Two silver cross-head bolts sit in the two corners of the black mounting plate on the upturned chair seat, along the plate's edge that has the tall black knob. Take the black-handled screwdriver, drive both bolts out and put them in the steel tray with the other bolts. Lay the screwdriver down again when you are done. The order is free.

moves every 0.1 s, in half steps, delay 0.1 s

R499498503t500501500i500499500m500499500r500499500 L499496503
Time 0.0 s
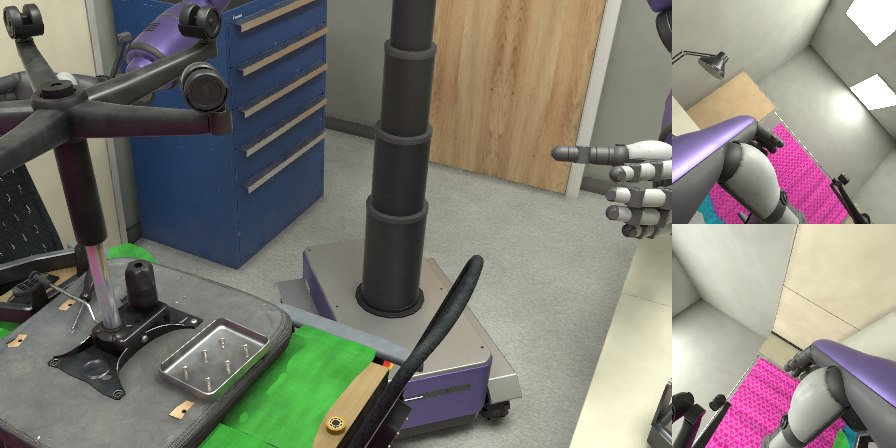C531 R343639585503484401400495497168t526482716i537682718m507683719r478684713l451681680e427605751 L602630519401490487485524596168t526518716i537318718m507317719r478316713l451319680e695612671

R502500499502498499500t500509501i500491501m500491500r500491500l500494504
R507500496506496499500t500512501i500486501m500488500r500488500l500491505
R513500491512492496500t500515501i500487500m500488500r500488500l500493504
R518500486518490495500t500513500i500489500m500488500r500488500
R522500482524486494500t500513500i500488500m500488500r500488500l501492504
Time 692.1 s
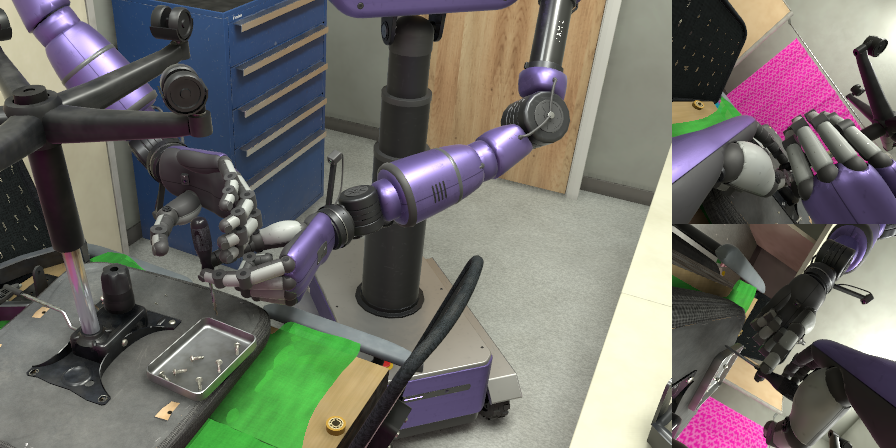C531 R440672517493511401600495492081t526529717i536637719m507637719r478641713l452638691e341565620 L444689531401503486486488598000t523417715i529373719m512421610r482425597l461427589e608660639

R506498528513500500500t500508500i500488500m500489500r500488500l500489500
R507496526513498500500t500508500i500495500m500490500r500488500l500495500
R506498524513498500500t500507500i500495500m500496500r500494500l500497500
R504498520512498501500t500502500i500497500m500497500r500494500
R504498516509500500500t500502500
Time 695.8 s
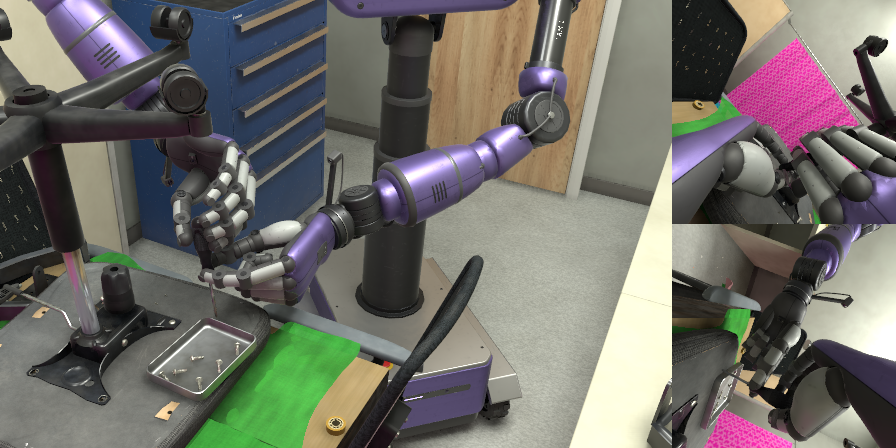C531 R442673526493528404600497491024t526549718i537602719m507597719r479593713l452596691e342553619 L444690531401503486486488598000t522417715i529373719m512421610r482425597l461427589e608660639

Rm500495500
Rt500510498i500498499m500500499r500502500l500503500
Rt501519496i500493498m500499498
hold
Rt502513497i499490497m500498499r499500500l500499500
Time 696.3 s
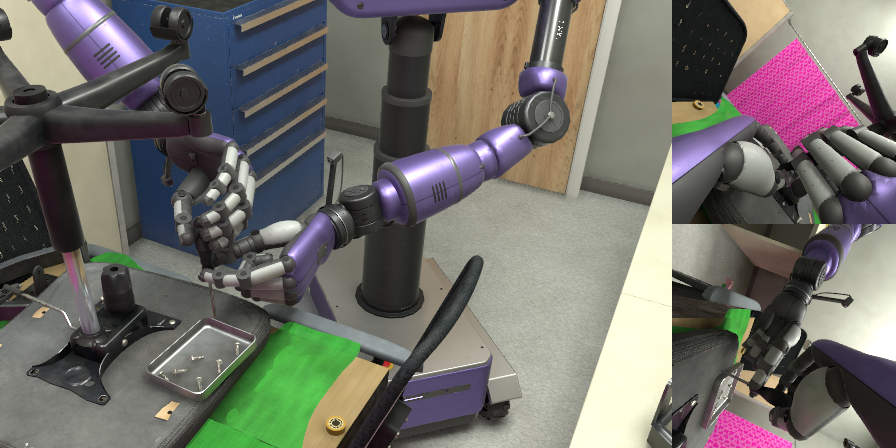C531 R442673526493528404600497491016t526556717i537603719m507593718r479594713l452598691e342553619 L444690531401503486486488598000t521417715i529373719m512421610r482425597l461427589e608660639

Rt502514497i499488496m500497499l500499500
Rt502517496i499486496m500496499
Rt503520494i499485495m500495498
Rt503522493i499483494
Rt503525492i499481493m501495497
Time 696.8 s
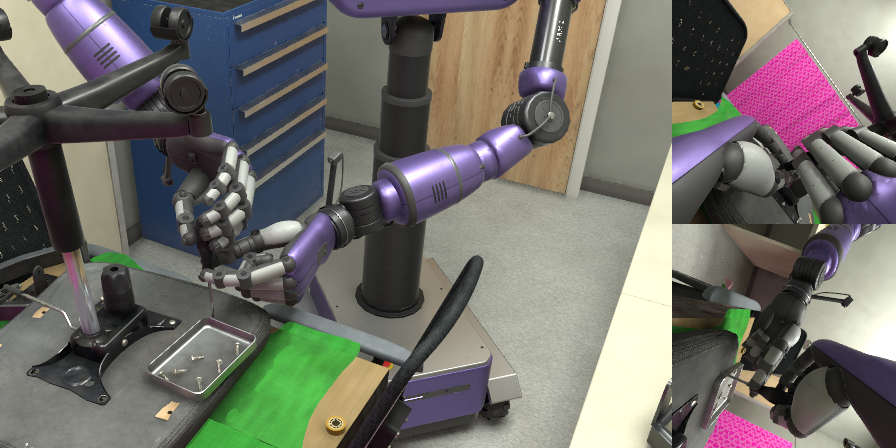C531 R442673526493528404600497491013t526559716i537603720m507592718r478594713l452597691e342553619 L444690531401503486486488598000t521417715i529373719m512421610r482425597l461427589e608660639

Ri499480493m501495497
Rt504525493i499479493m501493498r501498500l500499500
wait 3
Lt506476490
hold
hold
Rt502513496i499489496m500497498
Rt500501500i500500501m500499500
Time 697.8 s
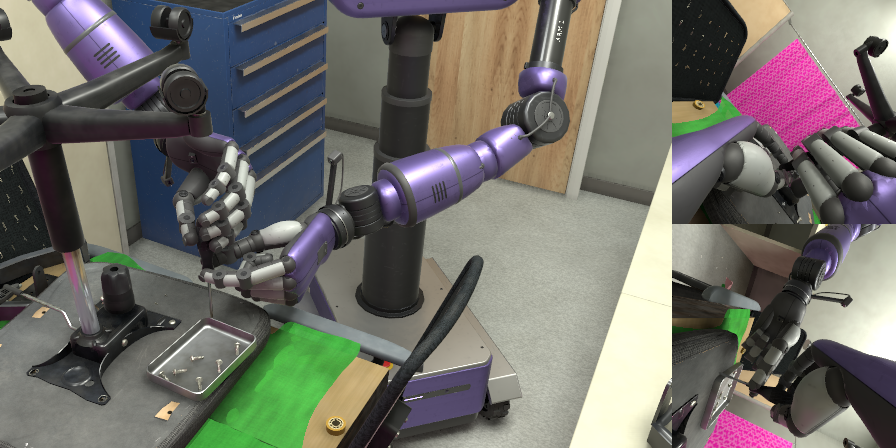C531 R442673526493528404600497491013t526558717i537604720m507591719r479592713l452596691e342553619 L444690531401503486486488598000t521417715i529373719m512421610r482425597l461427589e608660639

Rt500499500i500502500m500502500r500502500l500502500
Rt500498500i500503500m500503500r500503500l500503500
Rt500497499i500504499m500504499r500505500l500505500
Rt501493500i500507500m500513500r500512500l500510500
Rt501484500i500514500m500525501r500521500l499522500
Rt501483500i499511500r500516499l499518500
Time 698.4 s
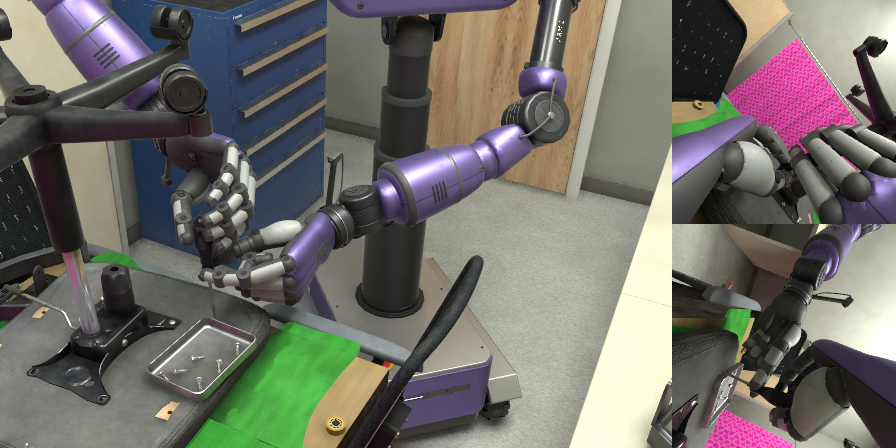C531 R442673526493528404600497491035t526548717i537613720m507606719r479606713l451609691e342553619 L444689531401503486486488598000t522417715i529373719m512421610r482425597l461427589e608660639

Rt500490500r500513500l501513500
Rt500501500i500501499r500507500l501506500
Rt500507501
hold
hold
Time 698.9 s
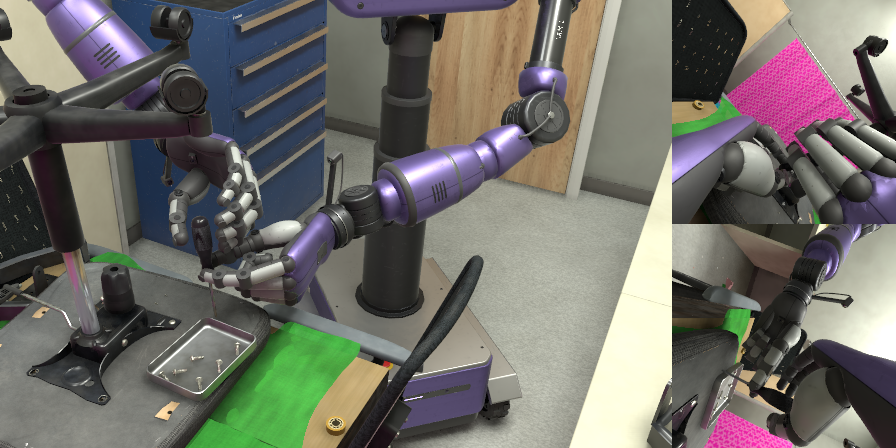C531 R442673526493528404600497491049t526544718i537619719m507619719r478620713l452623691e342553619 L444690531401503486486488598000t522417715i529373719m512421610r482425597l461427589e608660639

hold
Lt506475489i501522496
hold
hold
R498500505496500500500
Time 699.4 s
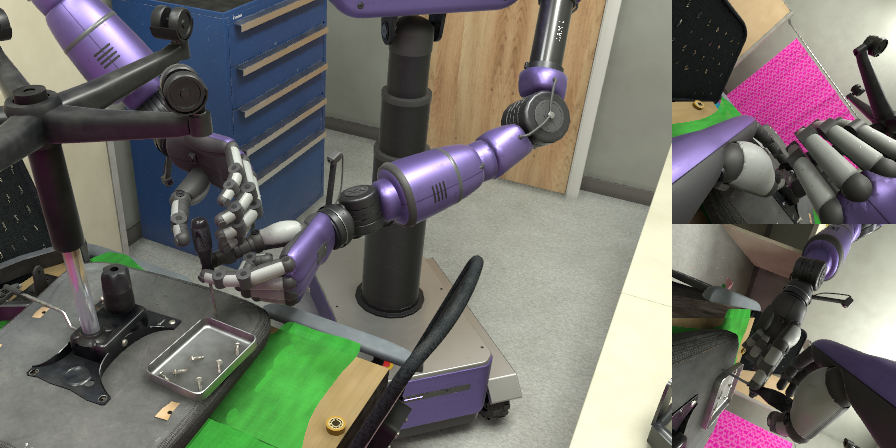C531 R442673526493528404600497491048t526545718i537619719m507619719r478620713l452623691e342553619 L444690531401503486486488598000t522416715i528372719m512421610r482425597l461427589e608660639

R498502510488500499500
R498506513484500500500
R498506513481500499500
R500506513479500500500
R500506513482502500500
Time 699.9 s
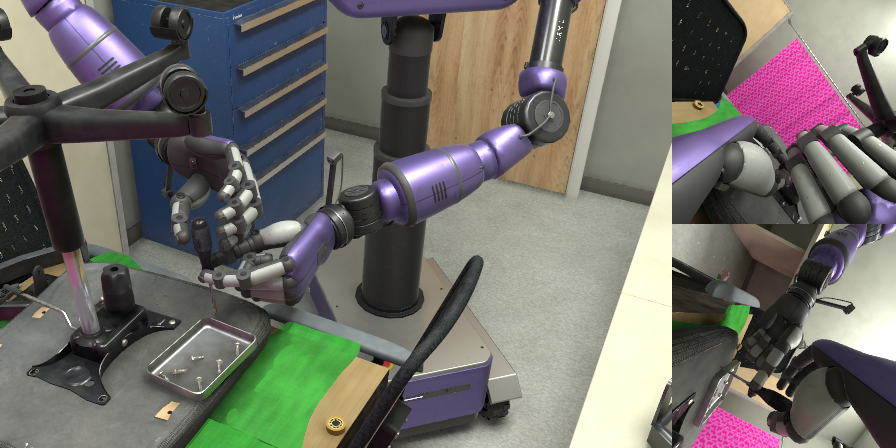C531 R442674528494514401600494493048t526545718i537619719m507619719r478620713l452623691e341564621 L444690531401504486486488598000t522416715i528372719m512421610r482425597l461427589e608660639

R500504509487502500500
R500500504
R499500503498502501500
hold
hold
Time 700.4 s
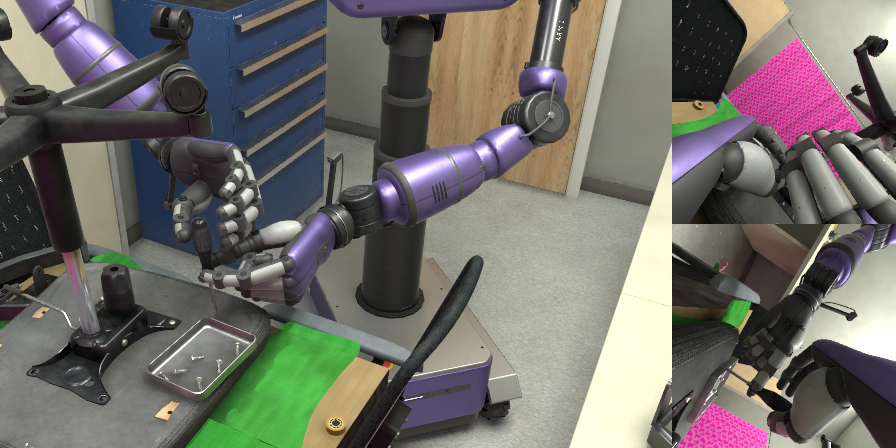C531 R442674529493508401599494492048t526545718i537619719m507619719r478620713l452624691e341570622 L444690531401503486486488598000t522416715i528372719m512421610r482425597l461427589e608660639

hold
R498498501501500493500
R496498502500500487500
R494498501501500486500
R494498501500500487500
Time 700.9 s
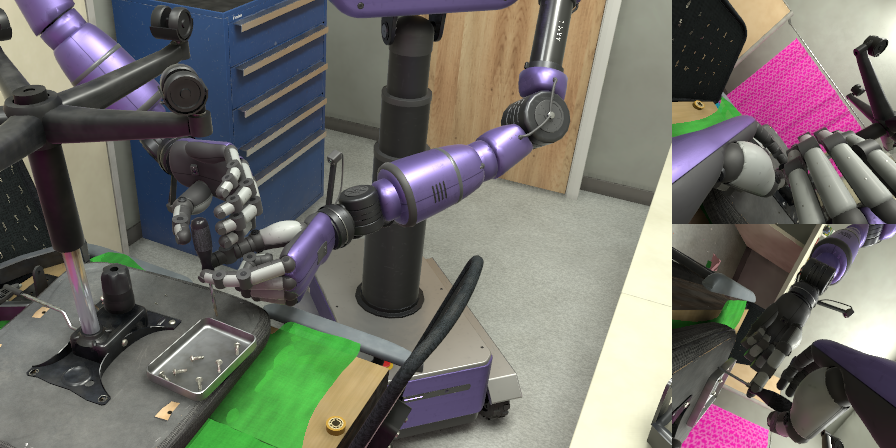C531 R441674529494509401599486492048t526545718i537619719m507619719r478620713l452624691e341571622 L444690531401504486486488598000t522416715i528372719m512421610r482425597l461427589e608660639

R498498501500500491500
R499500503500500496500
R498498501499502498500
hold
hold
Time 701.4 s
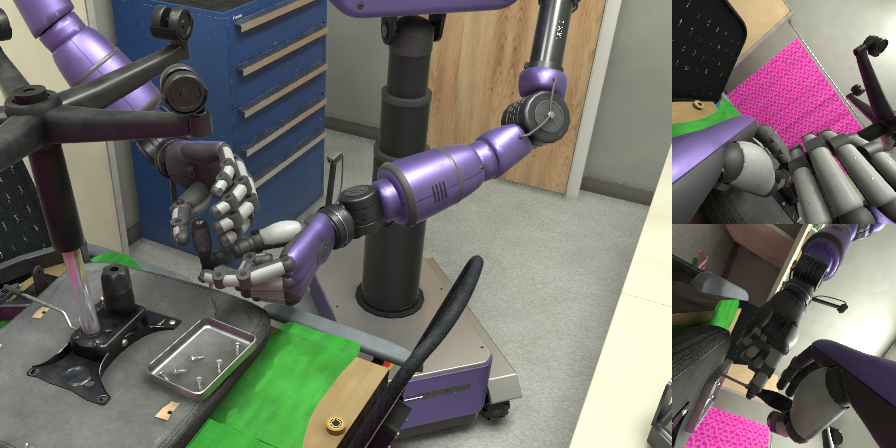C531 R441674529494510401598481492048t526545718i537619719m507619719r478620713l452624691e341573622 L444690531401503486486488598000t522416715i528372719m512421610r482425597l461427589e608660639

hold
Rt500506500i500497501m500495500r500495500l500495500
hold
Rt500506500i500496500m500495500r500495500l500495500
Rt500505500i500494500m500495500r500495500l500494500
Rt500505500i500494500m500495500r500495500l500494500
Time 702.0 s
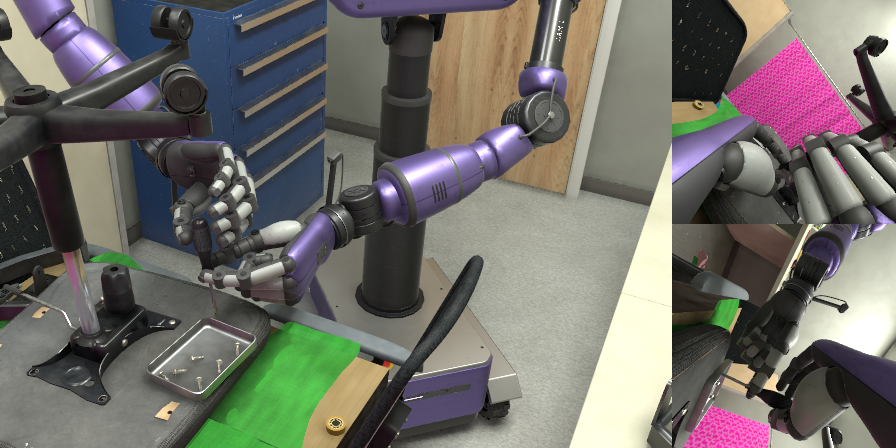C531 R441674529494510401598481492037t526551718i537616720m507614719r479615713l452618691e341573622 L444690531401503486486488598000t522416715i528372719m512421610r482425597l461427589e608660639

Rt500505500i500495500m500495500r500495500l500494500
Rt500499500i500494500m500499500r500495500l500494500
Ri500494500r500495500l500494500
Rt500499499i500494499r500495500l500494500
Rt500509498i499497499m500497499r500496500l501498500
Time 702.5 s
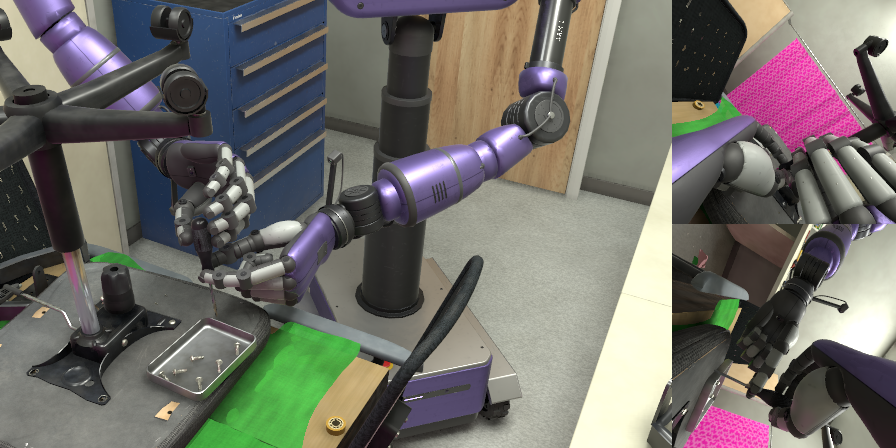C531 R441674529494510401598481492031t526551718i537607720m507610720r479606713l451608691e341573622 L444690531401503486486488598000t522416715i528372719m512421610r482425597l461427589e608660639

Rt501521495i499493497m500495498
Rt503531491i499488496m500492497
Rt503532490i499484495m500491497
Rl500499500
R500498504t503529491r500499500
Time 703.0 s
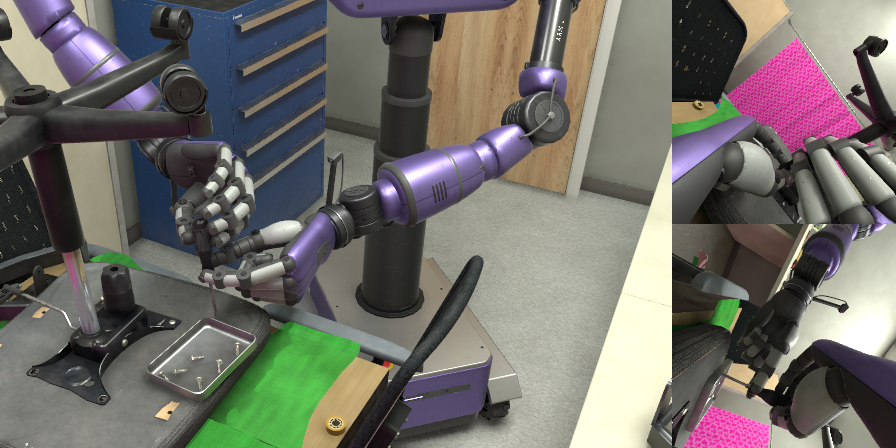C531 R441674529494510401598481492026t526556717i537607720m507609719r479603713l452607691e341573622 L444689531401503486486488598000t522416715i528372719m512421610r482425597l461427589e608660639

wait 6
Lt504477490i502524495
hold
hold
Lt502488495i501512498
Lt501500500i500500501l500500501
Lt500502500i500499500l500500501
Lt500503500i500498500l501500500
Lt500503500i500497500l501500500
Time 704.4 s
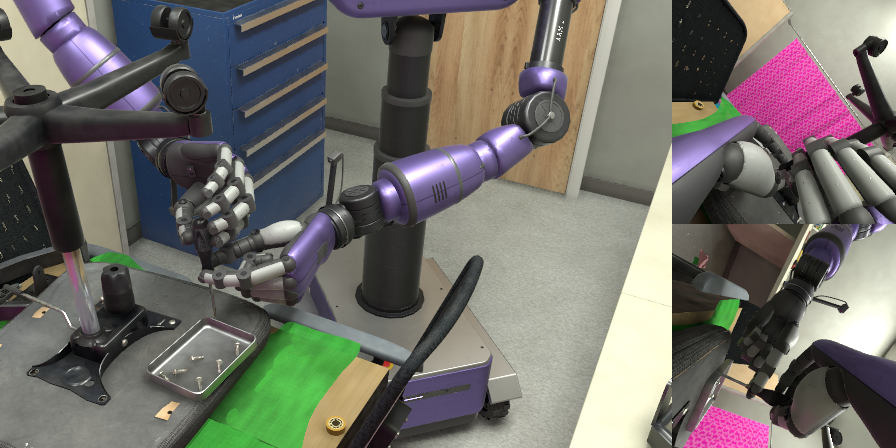C531 R441674529494509401598481492026t526556717i537607720m507609720r479602713l452606691e341573622 L444690531401503486486488598000t522418715i528370720m512421610r482425598l460427590e608660639

Lt501515501i499492500m500501505r500501503l501501502
Lt504526502i499483500m500502512r501506506l502505505
Ri499483494m501490496 Lt504536503i498484500m500503513r500501508l501502505
Lt502534502i499491500m499501512r500501506l502502509
Li499501500m499500508r499498508l501501507
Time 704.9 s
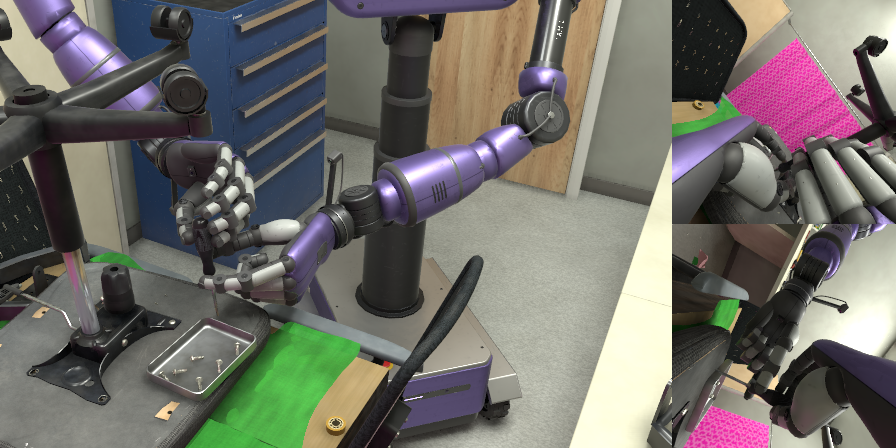C531 R441674529494510401598481492026t526556717i536607720m507609719r479602713l452606691e341573622 L444690531401503486486488598035t526450718i527353720m511424622r483428605l461430595e608660639

Lt500511500i500505500l501500505
Li500506500m500500503r500500503l501500503
Lt501502500i500506500r500500503l501500503
Li500506500m500500501r500501503
Li500507500l501501502
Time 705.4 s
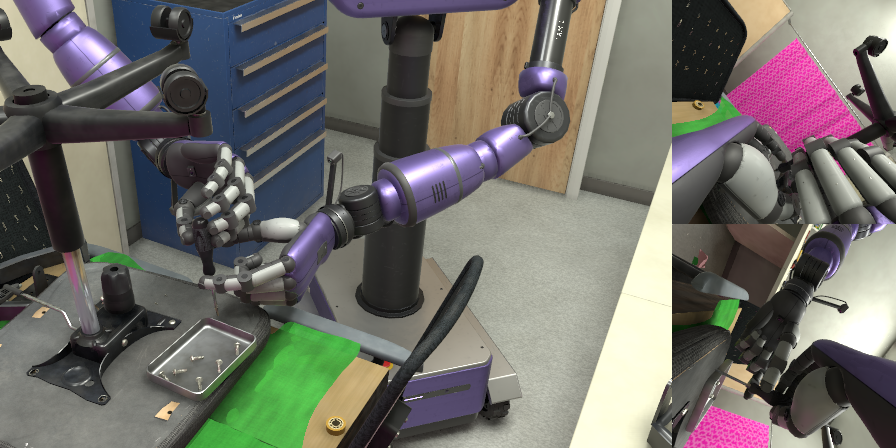C531 R441674529494510401598481492026t526556717i536607720m507609719r479602713l452606691e341573622 L444690531401503486486488598049t526467718i526359720m511424630r482427612l463431603e608660639

Li500507500r500501502
Li500506500r500501502
Li500504500r500501502
Lr500501501
hold
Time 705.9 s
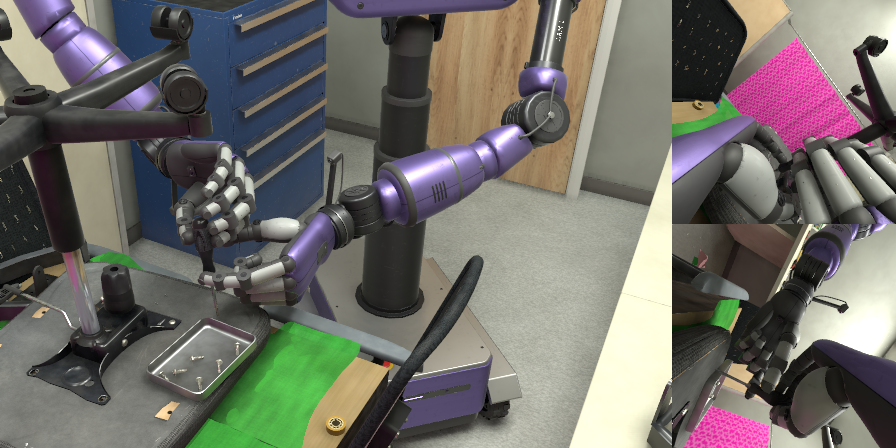C531 R441674529494510401598481492026t526556717i536607720m507609719r479602713l452606691e341573622 L444690531401503486486488598045t527467718i527368720m511424630r483429616l463432604e608660639

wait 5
L502494499
L505494497
L510494497
L520496499
L532494501
L545492503
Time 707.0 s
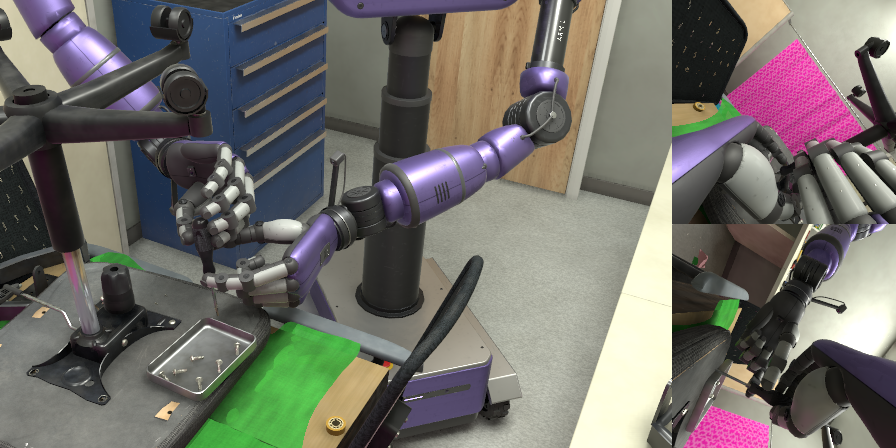C531 R441674529494510401598481492026t526556717i536607720m507609719r479602713l452606691e341573622 L447690529401504486486488598045t527467718i527368720m511424630r483429616l463432604e612660638

L550486505
L539484502497502499500
L521484498493502495500
L505486493488500490500
L502488487484500486500
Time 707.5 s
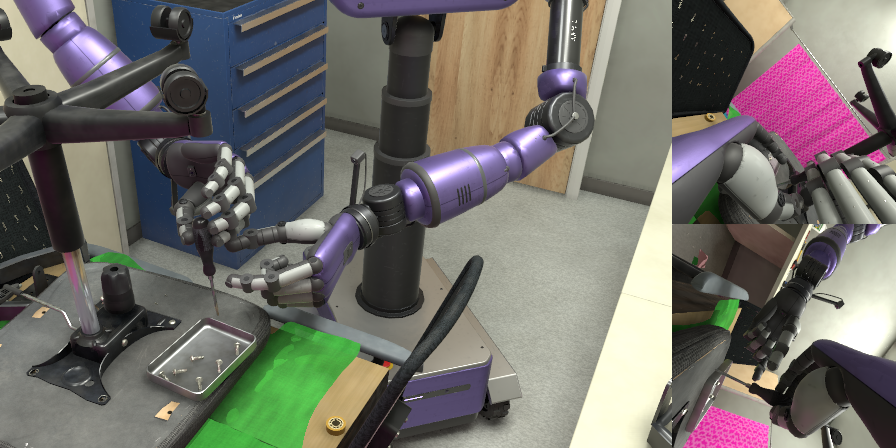C531 R441674529494510401598481492026t526556717i536607720m507609719r479602713l452606691e341573622 L456689529401507485485491598045t527467718i527368720m511424630r483429616l463432604e621658635

L505488484481498481500
L509490479481498476500e503460460
L510490476480496475500e503462462
L510492476480498475500e497476477
R498494501500502500500 L509496479480498475500e493488488
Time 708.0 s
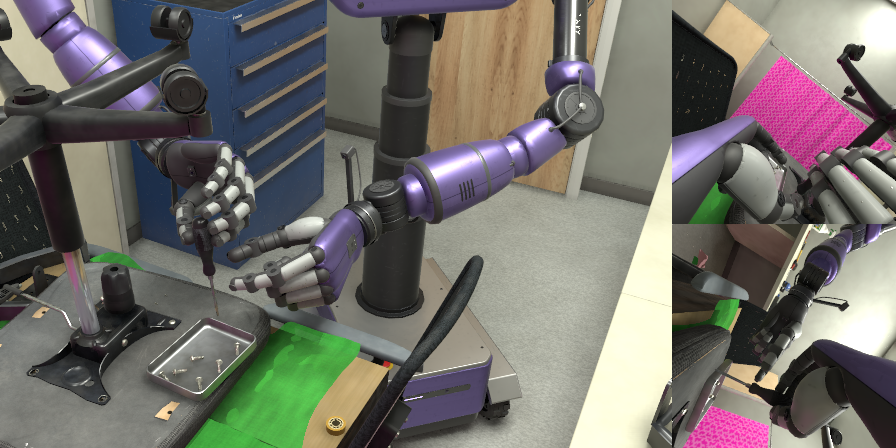C531 R441674529494510401598481492026t526556717i536607720m507609719r479602713l452606691e341573622 L459689522405523480482512598045t527467718i527368720m511424630r483429616l463432604e623651627

R500486500500508500500 L513494473480498475500e492492493
R499482498503516501500t502528491m500489495 L513496473481498474500e492486486
R498482496504522500500 L514498475481496474500e492482484
R497482495504526500500 L514500475479496473500e488488490
R496484493504530500500 L514500472479496473500e487488489
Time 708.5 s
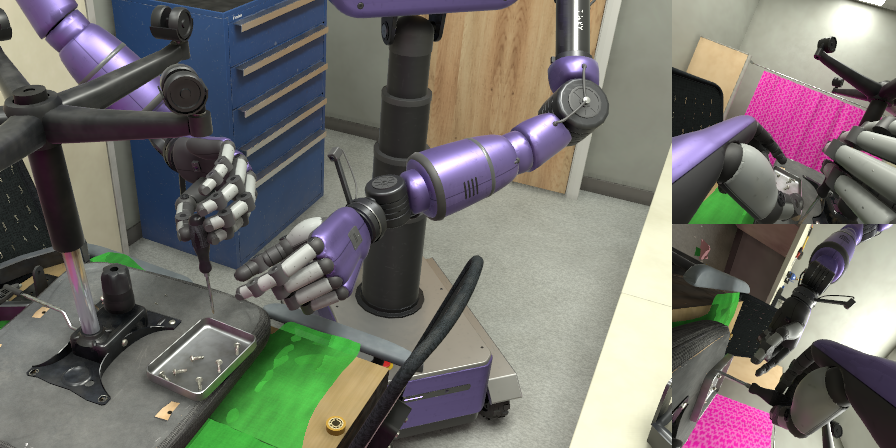C531 R439671528480512403596482478026t526556717i536607719m507609719r479602713l452606691e341575622 L463690514414542472486534593045t527467718i527368720m511424630r483429616l463432604e623647624

R496486493504532500500 L518504470481496474500e486484487
R497490490503532501500 L520506469483494473500e485490492
R495492491503532501500 L519504467483494473500e481496499
R494496489504532500500 L516506471482496471500e479500500
R493496488504532500500 L518506470482496471500e478494498
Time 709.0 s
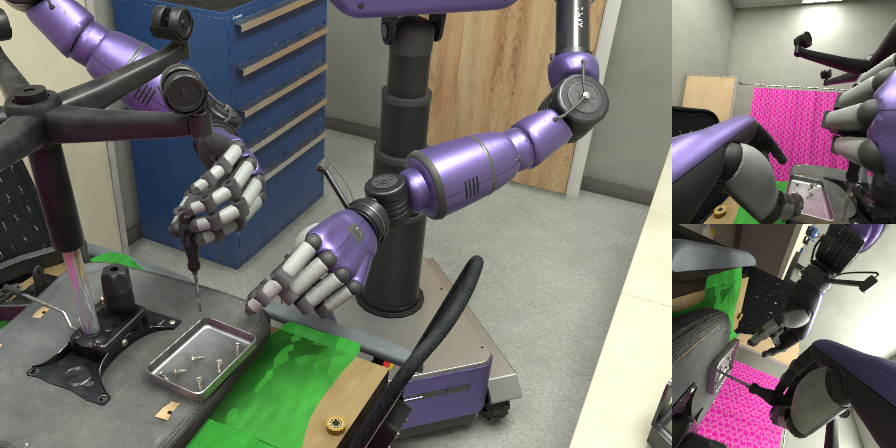C531 R436669525451517414585485449026t526556717i536607719m507609719r479602713l452606691e344593624 L469693504428557460494552585045t527467718i527368720m511424630r483429616l463432604e621645622

R493498488503532501500 L520510469482496471500e477490494
R492498486503532501500 L522508468483496473500e474494498
R492500484503532501500 L522512468485494472500e473494496
R491498482502532499500e553598481 L525512466484494470500e472492494
R491500482504530500500 L525510466484496470500e470494500
